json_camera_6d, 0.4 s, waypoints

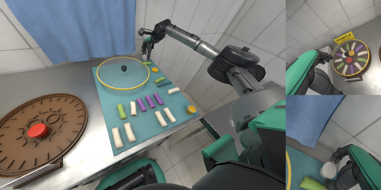R 23 -279 660, -12 62 77, -35 -75 56, 49, tips 15 15 124, 24 78 126, 7 79 125, -10 42 64, -22 41 57. L -541 81 -25, -11 62 78, 70 60 -38, 96, tips 15 12 123, 21 -106 124, 4 -106 125, -13 -107 122, -28 -104 102. Base. Head -26 38. Camera 388, 11 -62 -77
{"right": {"position": [0.023, -0.279, 0.660], "rotation": [-0.930, 0.205, -0.305, -0.349, -0.755, 0.556], "gripper": 0.049, "thumb": [0.015, 0.015, 0.124], "index": [0.024, 0.078, 0.126], "middle": [0.007, 0.079, 0.125], "ring": [-0.010, 0.042, 0.064], "little": [-0.022, 0.041, 0.057]}, "left": {"position": [-0.541, 0.081, -0.025], "rotation": [0.705, -0.502, 0.502, 0.701, 0.601, -0.384], "gripper": 0.096, "thumb": [0.015, 0.012, 0.123], "index": [0.021, -0.106, 0.124], "middle": [0.004, -0.106, 0.125], "ring": [-0.013, -0.107, 0.122], "little": [-0.028, -0.104, 0.102]}, "base": [0.000, 0.000, 0.000], "head": [-0.454, 0.672]}

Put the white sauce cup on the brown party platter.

{"right": {"position": [0.025, -0.282, 0.653], "rotation": [-0.930, 0.205, -0.305, -0.349, -0.754, 0.557], "gripper": 0.048, "thumb": [0.015, 0.014, 0.124], "index": [0.024, 0.078, 0.126], "middle": [0.007, 0.078, 0.125], "ring": [-0.010, 0.041, 0.065], "little": [-0.021, 0.040, 0.059]}, "left": {"position": [-0.541, 0.081, -0.025], "rotation": [0.704, -0.502, 0.501, 0.701, 0.601, -0.384], "gripper": 0.096, "thumb": [0.015, 0.012, 0.123], "index": [0.021, -0.106, 0.124], "middle": [0.004, -0.106, 0.125], "ring": [-0.013, -0.107, 0.122], "little": [-0.028, -0.104, 0.102]}, "base": [0.000, 0.000, 0.000], "head": [-0.454, 0.671]}
